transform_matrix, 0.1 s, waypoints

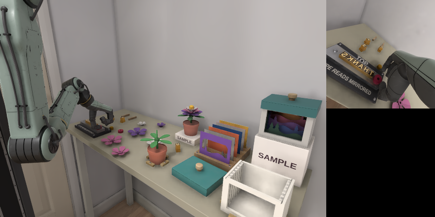R 194 369 32, 0 -1 -100, 79 61 -1, 17, tips 10 32 127, 23 83 130, 7 52 90, -13 48 80. Base. Camera 348 -583 419, 16 94 -30, 99 -17 -1
matrix: -0.613 0.790 0.002 0.194 0.790 0.613 -0.011 0.369 -0.010 -0.005 -1.000 0.032; gripper: 0.017; thumb: 0.010 0.032 0.127; index: 0.023 0.083 0.130; middle: 0.007 0.052 0.090; ring: -0.013 0.048 0.080
base: 0.000 0.000 0.000

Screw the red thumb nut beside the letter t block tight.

matrix: -0.611 0.791 -0.005 0.178 0.791 0.611 -0.001 0.372 0.002 -0.005 -1.000 0.032; gripper: 0.019; thumb: 0.024 0.029 0.128; index: 0.023 0.082 0.130; ring: -0.014 0.048 0.080
base: 0.000 0.000 0.001
